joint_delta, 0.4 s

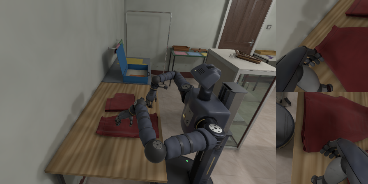R joints 68 89 -58 138 99 -82 -6, 311 -310 873, -21 -32 -92, 53 76 -38, 62, tips 15 9 124, 21 85 125, 4 86 125, -12 86 121, -28 88 109. L joints 94 26 -86 107 62 -78 65, 535 0 908, 0 0 -100, -95 32 0, 62, tips 15 -8 124, 21 -85 125, 4 -85 125, -12 -86 121, -28 -88 109. Torso joints 550. Base. Camera 466 778 1607, -1 -87 -50, -100 -1 4

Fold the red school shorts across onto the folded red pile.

R512471519477471518612499t500500500i500500500m500500500r500500500l500500500 L498506504535494475554499t500500500i500500500m500500500r500500500l500500500 B500500500
